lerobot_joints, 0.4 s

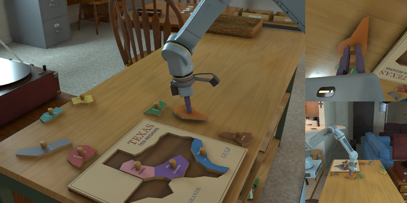R joints 17 47 8 100 -33 51 -39, 545 -126 39, -18 -10 -98, -50 87 0, 14. Torso joints 516. Base. Camera 205 698 530, 44 -77 -47, -87 -49 0
{"j1.pos": 16.9, "j2.pos": 46.8, "j3.pos": 7.8, "j4.pos": 100.4, "j5.pos": -33.0, "j6.pos": 51.1, "j7.pos": -39.1, "grip.pos": 20, "t1.pos": 515.5, "forward.pos": 0.0, "left.pos": 0.0, "turn_left.pos": 0.0}

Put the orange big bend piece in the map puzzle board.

{"j1.pos": 13.1, "j2.pos": 42.1, "j3.pos": 8.1, "j4.pos": 102.4, "j5.pos": -28.1, "j6.pos": 55.6, "j7.pos": -26.5, "grip.pos": 0, "t1.pos": 516.0, "forward.pos": 0.0, "left.pos": -0.1, "turn_left.pos": 0.0}
